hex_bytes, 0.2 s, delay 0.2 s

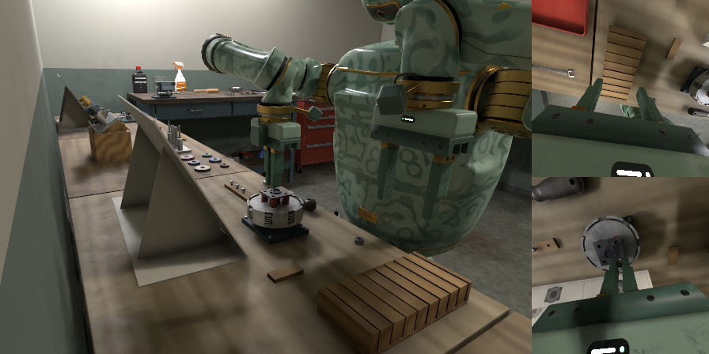R 20 223 663, 1 100 -1, 52 -1 -85, 9. L 190 164 420, -1 100 0, -52 0 86, 60. Base. Camera 342, 1 31 95, 100 -2 0

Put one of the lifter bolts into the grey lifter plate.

80780181A800800800FFF800800800800800800742800800800
